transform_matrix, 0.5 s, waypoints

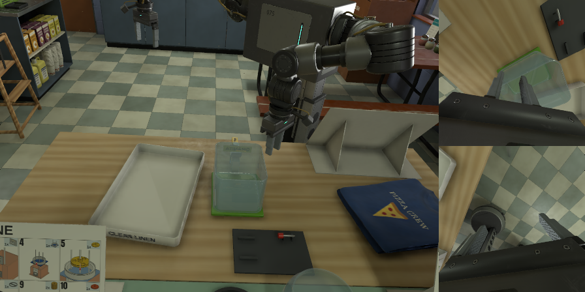R 394 -492 342, 0 0 -100, 0 -100 0, 110. L 451 238 199, 0 0 -100, 100 1 0, 34. Base. Camera 1200 667 781, -62 -54 -57, -69 72 6
right matrix: 1.000 0.000 0.001 0.394 0.000 -1.000 0.002 -0.492 0.001 -0.002 -1.000 0.342; gripper: 0.110
left matrix: -0.007 1.000 -0.003 0.451 1.000 0.007 0.000 0.238 0.000 -0.003 -1.000 0.199; gripper: 0.034
base: 0.000 0.000 0.000

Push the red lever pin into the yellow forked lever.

right matrix: 1.000 0.000 0.000 0.394 0.000 -1.000 0.000 -0.492 0.000 0.000 -1.000 0.342
left matrix: -0.592 0.806 -0.002 0.557 0.806 0.592 0.000 0.364 0.001 -0.001 -1.000 0.152
